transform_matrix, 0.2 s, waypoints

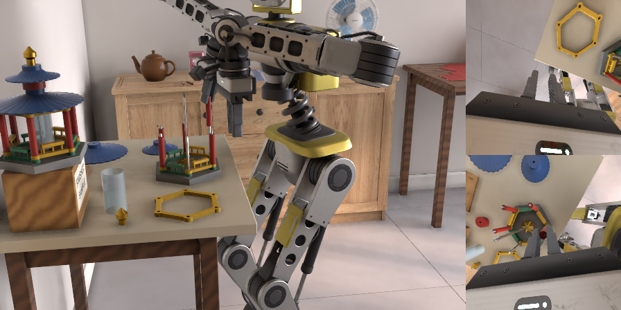R 232 -42 1002, 13 -32 -94, -94 -34 -1, 13. L 320 310 1014, 0 0 -100, -17 -98 0, 22. Base. Camera 825 1357 1358, -41 -85 -33, -90 44 -2
right matrix: 0.316 -0.940 0.126 0.232 -0.884 -0.340 -0.320 -0.042 0.344 -0.010 -0.939 1.002; gripper: 0.013
left matrix: 0.985 -0.175 0.000 0.320 -0.175 -0.985 0.003 0.310 -0.001 -0.003 -1.000 1.014; gripper: 0.022
base: 0.000 0.000 0.000

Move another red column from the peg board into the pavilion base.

right matrix: 0.316 -0.940 0.125 0.232 -0.884 -0.340 -0.321 -0.042 0.344 -0.009 -0.939 0.982; gripper: 0.000
left matrix: 0.985 -0.175 0.000 0.320 -0.175 -0.985 0.003 0.310 0.000 -0.003 -1.000 1.014
